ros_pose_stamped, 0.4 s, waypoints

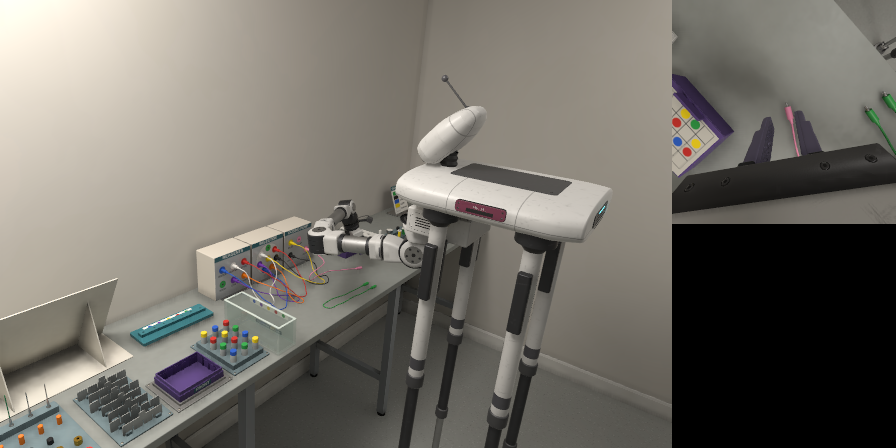R 676 -332 94, -18 -28 -94, -85 52 1, 29. Base. Camera -394 1360 966, 54 -76 -35, -80 -60 6
pose: {position: {x: 0.6755, y: -0.3320, z: 0.0940}, orientation: {x: 0.483, y: -0.859, z: 0.080, w: 0.152}}
gripper: {position: 0.0292}
base: {forward: 0.0000, left: 0.0000, turn_left: 0.000}

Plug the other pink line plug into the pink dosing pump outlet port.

pose: {position: {x: 0.6698, y: -0.3303, z: 0.0156}, orientation: {x: 0.484, y: -0.806, z: 0.171, w: 0.293}}
